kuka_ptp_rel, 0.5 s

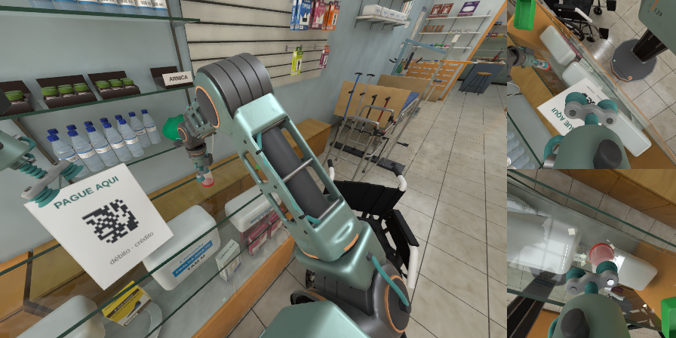R joints 138 -5 -11 84 -17 -53 151, 620 -265 1071, 1 -2 -100, 60 -80 2, 0. L joints 146 15 69 82 64 -66 27, 471 29 1309, -8 -38 -92, -56 78 -27, 40. Torso joints 684. Camera 113 -59 1498, 57 -54 -61, -69 -73 0

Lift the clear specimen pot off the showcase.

R: PTP_REL {A1 6.53, A2 -3.58, A3 -1.24, A4 9.11, A5 -2.16, A6 9.67, A7 1.35}
L: PTP_REL {A1 -0.26, A2 -0.34, A3 -0.20, A4 -0.36, A5 -0.12, A6 0.00, A7 -0.10}
SET_torso({t1 1.0})
